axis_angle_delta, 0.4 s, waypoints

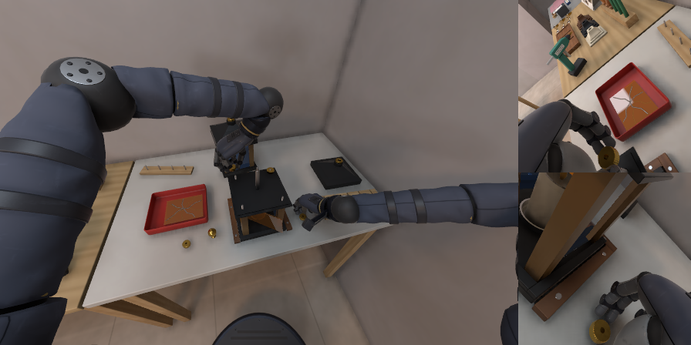R 478 -163 16, 4 -1 -100, 89 46 3, 34, tips 15 22 124, 24 71 125, 6 71 125, -10 40 66, -21 39 59. L 535 84 217, 0 0 -100, 22 -97 0, 18, tips 15 -32 124, 24 -64 124, 6 -64 125, -10 -43 56, -22 -42 51. Base. Head 0 45. Camera 131 0 590, 71 0 -70, 0 -100 0

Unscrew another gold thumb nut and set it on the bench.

right position: -0.1 -0.1 0.8; gripper: 3.5; thumb: 0.0 -0.1 0.0; index: 0.0 0.1 0.0; middle: 0.0 -0.1 0.0; ring: 0.0 0.0 0.0; little: 0.0 0.0 0.0
left position: 2.0 1.9 -0.4; rotation: 0.00 0.00 -1.00 36.2; gripper: 0.3; thumb: 0.1 -2.2 -0.8; index: -0.2 0.9 -0.3; middle: 0.0 1.0 -0.4; ring: 0.0 0.0 0.0; little: 0.0 0.0 0.0
base: 0.0 0.0 0.0
head: 0.0 0.1
